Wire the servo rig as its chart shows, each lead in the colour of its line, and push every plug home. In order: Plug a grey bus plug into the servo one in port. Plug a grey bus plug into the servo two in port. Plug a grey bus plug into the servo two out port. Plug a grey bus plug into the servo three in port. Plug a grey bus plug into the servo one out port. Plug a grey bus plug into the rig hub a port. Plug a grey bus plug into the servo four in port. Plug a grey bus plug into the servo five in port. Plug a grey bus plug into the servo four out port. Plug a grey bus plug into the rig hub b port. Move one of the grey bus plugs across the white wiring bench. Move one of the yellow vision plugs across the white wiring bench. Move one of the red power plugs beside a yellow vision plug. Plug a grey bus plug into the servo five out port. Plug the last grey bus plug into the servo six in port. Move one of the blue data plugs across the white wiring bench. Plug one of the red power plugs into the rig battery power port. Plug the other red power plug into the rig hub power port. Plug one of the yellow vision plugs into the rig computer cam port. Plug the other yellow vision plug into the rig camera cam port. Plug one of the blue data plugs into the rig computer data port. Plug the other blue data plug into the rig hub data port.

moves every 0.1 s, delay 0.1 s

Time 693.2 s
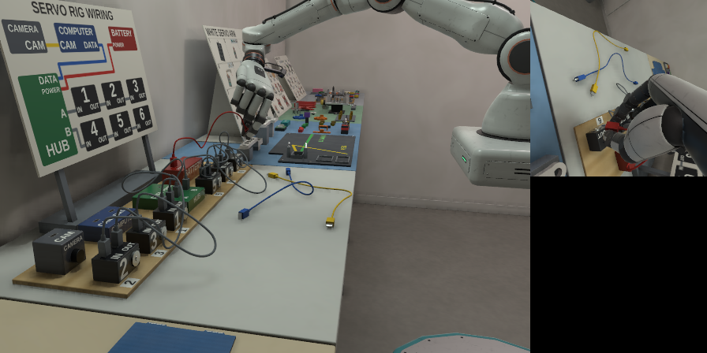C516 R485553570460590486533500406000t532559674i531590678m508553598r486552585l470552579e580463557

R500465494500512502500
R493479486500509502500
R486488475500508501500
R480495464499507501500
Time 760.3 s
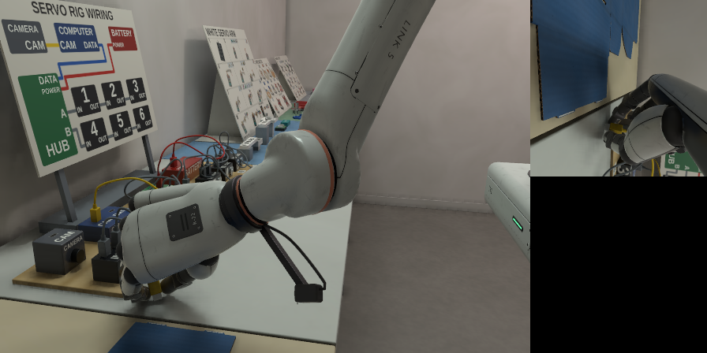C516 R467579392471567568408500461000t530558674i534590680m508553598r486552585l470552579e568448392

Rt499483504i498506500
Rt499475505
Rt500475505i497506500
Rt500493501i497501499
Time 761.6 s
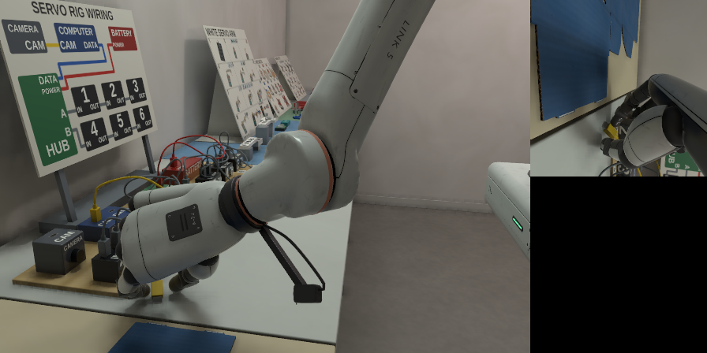C516 R467579393473567569407500464005t530545677i530591678m508553598r486552585l470552579e567449391

R498500500501510500500
R499500501500508500500
R500499501500505500500
R501499501500503500500
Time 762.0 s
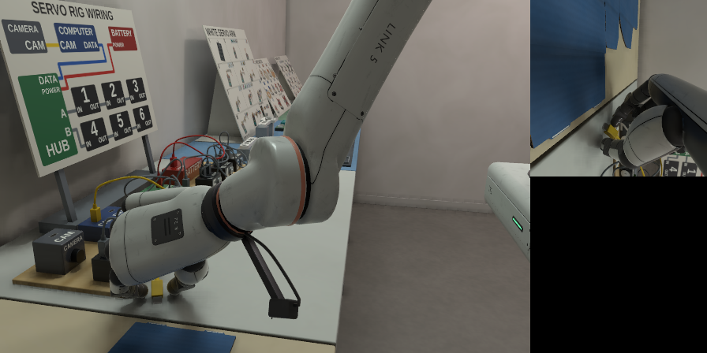C516 R466580393483567572403500477005t530545677i530591678m508553598r486552585l470552579e566452389

hold
hold
Rt497503500i501498500
Rt498511497i501495499
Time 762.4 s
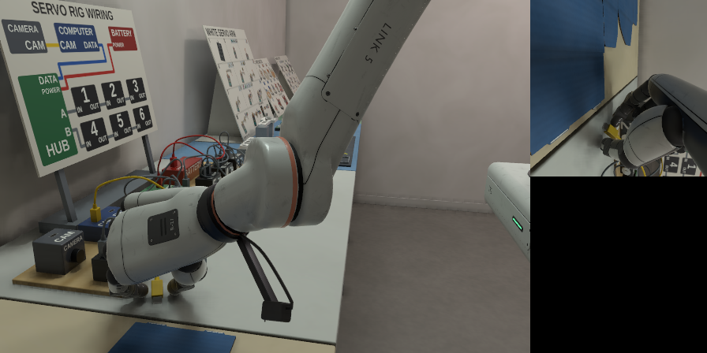C516 R466580393484567573402500478005t529546677i530591678m508553598r486552585l470552579e566453389

Rt499511497i501495499
Rt501511497i501495499
Rt501510497i501495499
Rt502510497
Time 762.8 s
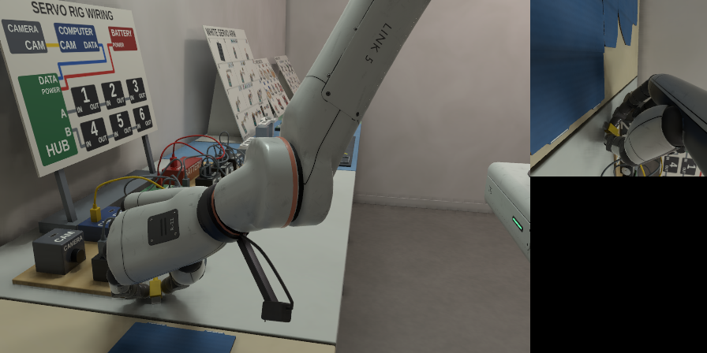C516 R466580393484567573402500478000t528556675i532588678m508553598r486552585l470552579e566453389

Ri500494498
hold
hold
Rt500510497i499495499
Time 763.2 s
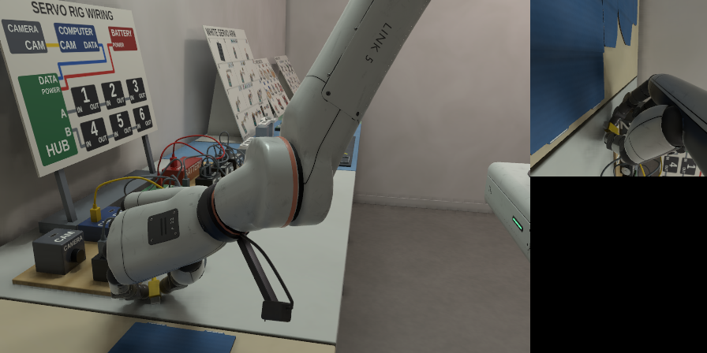C516 R466580393484567573402500478000t528557674i532589677m508553598r486552585l470552579e566452389

hold
Rt499510497
Rt500508497i499493498
Ri499493498
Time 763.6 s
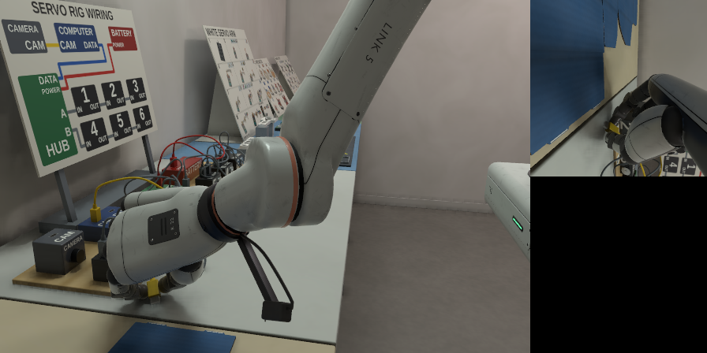C516 R466580393484567573402500478000t526558674i532590678m508553598r486552585l470552579e566452389

Rt502507497
Rt503507497
hold
hold
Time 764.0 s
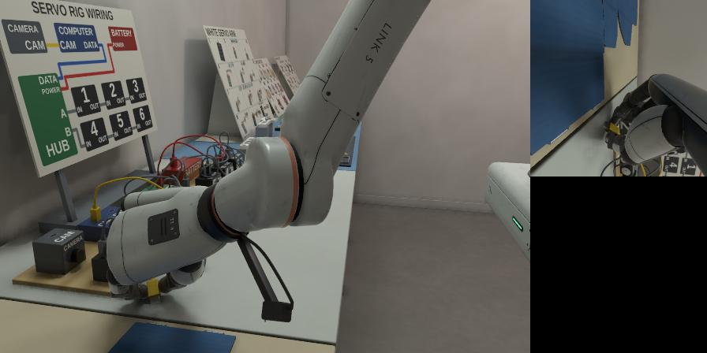C516 R466580393484567573402500478000t527558674i532590678m508553598r486552585l470552579e566452389

Rt499502501i499498500
Rt500509497i499495499
hold
hold
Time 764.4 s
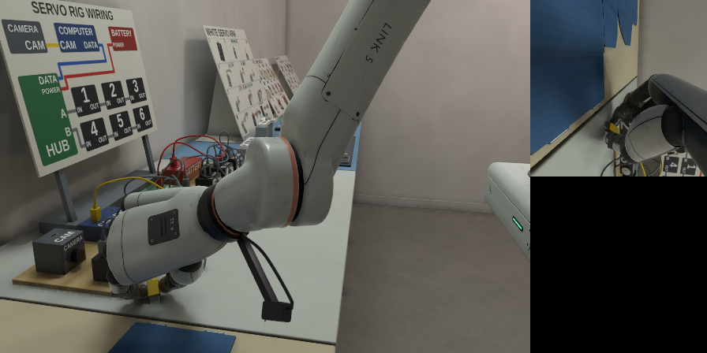C516 R466580393484567573402500478000t526559674i531591679m508553598r486552585l470552579e566453389

Rt502507498
Rt503506498
Rt504506498
hold
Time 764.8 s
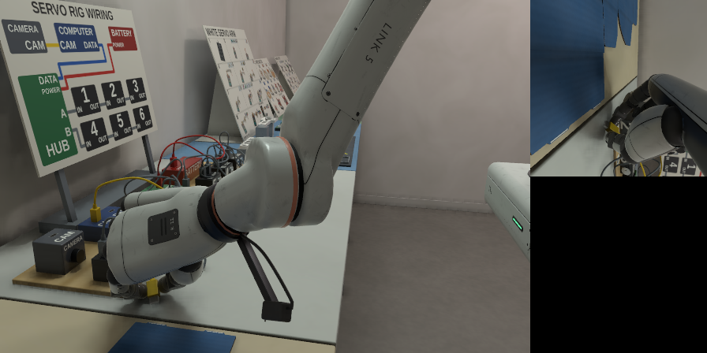C516 R466580393484567573402500478000t527559674i531591679m508553598r486552585l470552579e566452389

hold
hold
R500490500500499500500t501507498
R498482500500498500500t500507498
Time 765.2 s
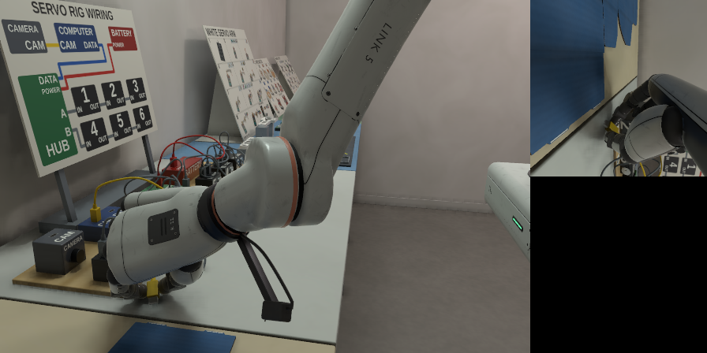C516 R466579393484567573402500478000t528559674i531591679m508553598r486552585l470552579e566452389

R492481500499496500500t499507498
R487485499499493500500
R484486498499490500500t500507497
R483486498498489500500i499494499
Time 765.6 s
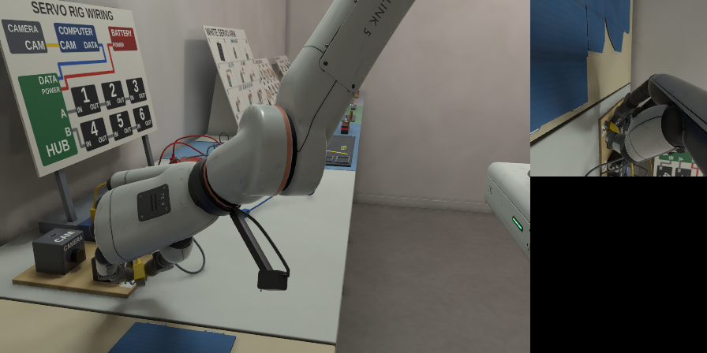C516 R460572392477567570405501468000t527559675i531591679m508553598r486552585l470552579e568448393

R486491504498490500500
R491497510498492500500
R494501513498493500500
R496501512498494500500
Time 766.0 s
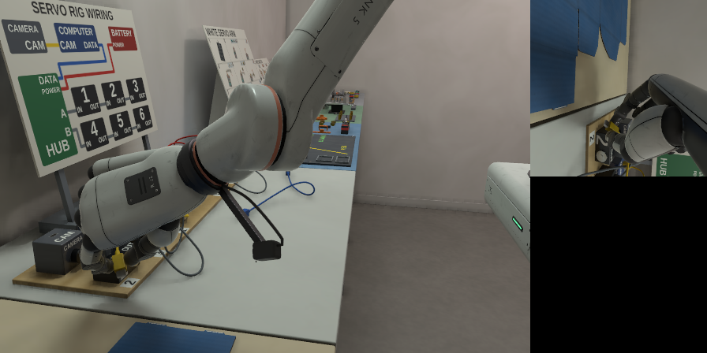C516 R454570394468569565410501456000t527560674i531592679m508553598r486552585l470552579e568446398

R498501508499497500500
hold
hold
hold
Rt499499501i499497499
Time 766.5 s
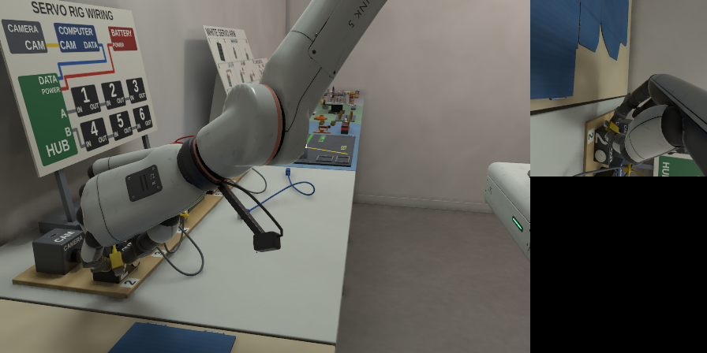C516 R453570396467569564411500454000t527560674i531592679m508553598r486552585l470552579e567445399

Rt503519493i500489497
hold
hold
Rt503515494i499487497
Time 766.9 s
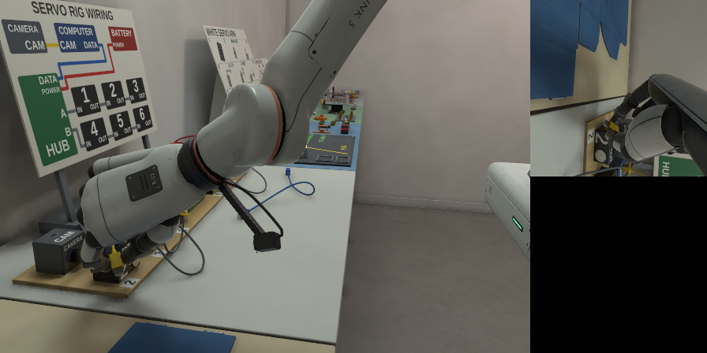C516 R453570396467569564411500454000t527563674i532594679m508553598r486552585l470552579e567445399

Rt503513495
Rt504513495
Ri498485496
hold
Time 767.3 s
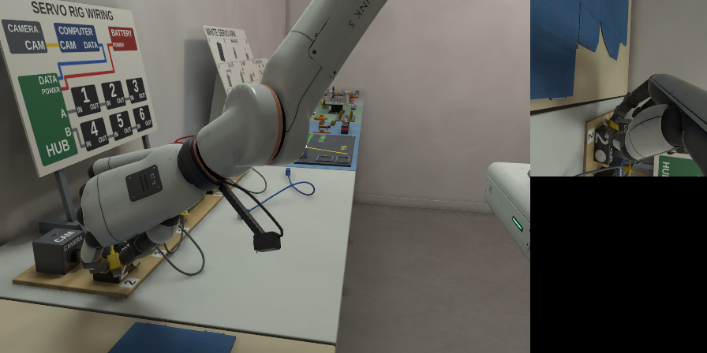C516 R453570396467569564411500454000t528564674i532594680m508553598r486552585l470552579e567445399

hold
hold
hold
hold
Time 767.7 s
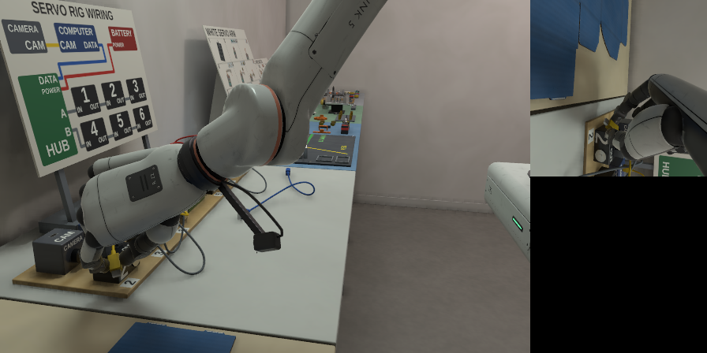C516 R453570396467569564411500454000t529563674i531594680m508553598r486552585l470552579e567445399

hold
R502500504499500500500
R502501507498500499500
R501501506496500498500
R500501503494500498500
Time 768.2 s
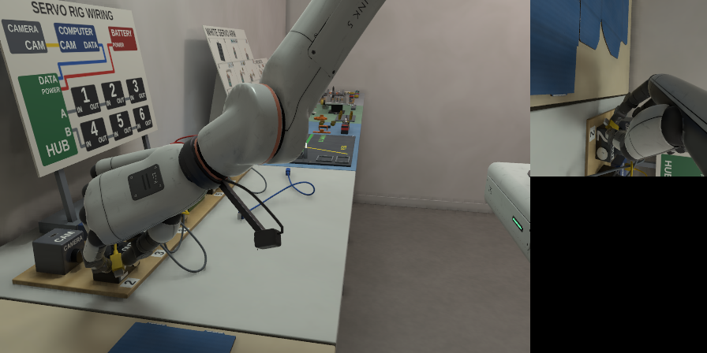C516 R454571398468572562411500454000t529563674i531594680m508553598r486552585l470552579e567445401

R500501503493500497500
R500502504492500496500
R500503505491500496500
R500504506492500496500
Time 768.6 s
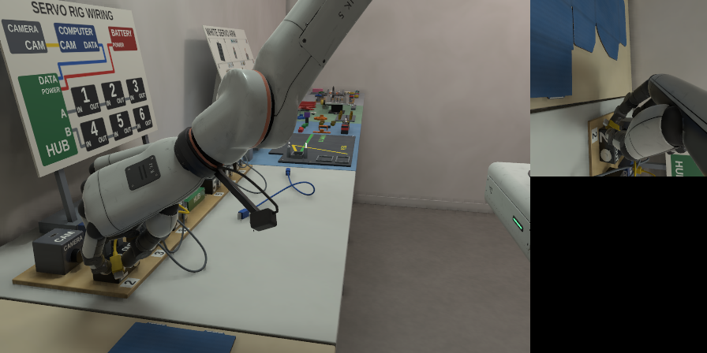C516 R453572398472580553411500453000t529564674i531594680m508553598r486552585l470552579e568443404

R499504506493500496500
R499501506493500496500
R499500507493500496500
R498501507494500497500
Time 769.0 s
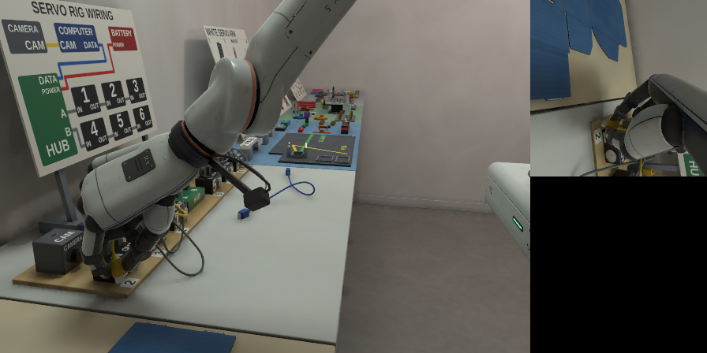C516 R453573399476586545412500453000t531564673i531595680m508553598r486552585l470552579e567443407

R499501506
R501500503498500500500
hold
hold
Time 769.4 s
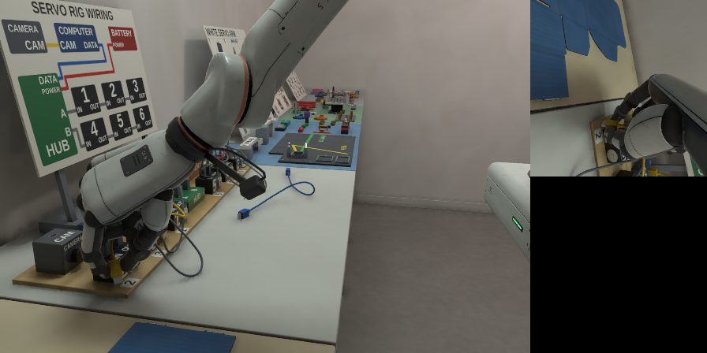C516 R453574399478588541412500453000t532566673i531594680m508553598r486552585l470552579e567443409

hold
hold
hold
hold
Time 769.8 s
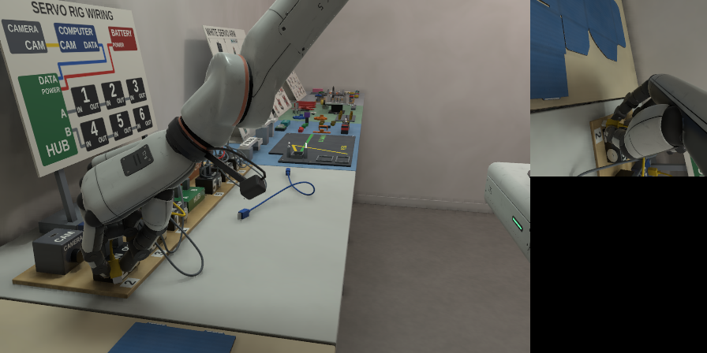C516 R452574400478588541412500453000t532566673i531594679m508553598r486552585l470552579e567443409

hold
hold
hold
hold
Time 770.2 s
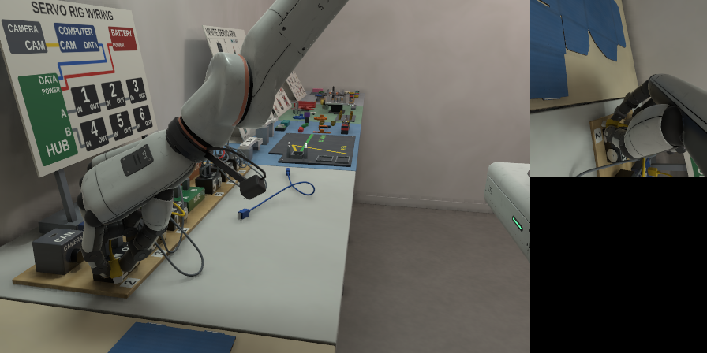C516 R452574400478588541412500453000t532566673i531594680m508553598r486552585l470552579e567443409

hold
R503494497
R506487492
R506475492501500500500
